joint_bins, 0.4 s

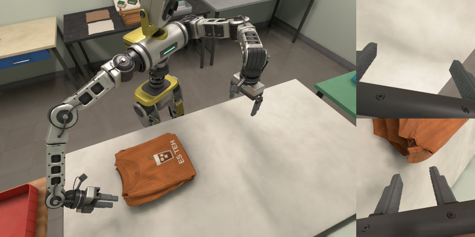R joints 65 88 -122 51 6 72 -51, 298 -594 100, 51 56 -65, 28 61 74, 42. L joints 105 2 -90 59 101 -98 -50, 513 -14 351, 3 1 -100, -95 30 -3, 110. Torso joints 483. Base. Camera 675 -566 912, -43 46 -78, 76 65 -4

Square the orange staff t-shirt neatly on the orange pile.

146 140 147 148 71 116 128 96 128 128 128 128 128 128 128 255 128 128 128 128
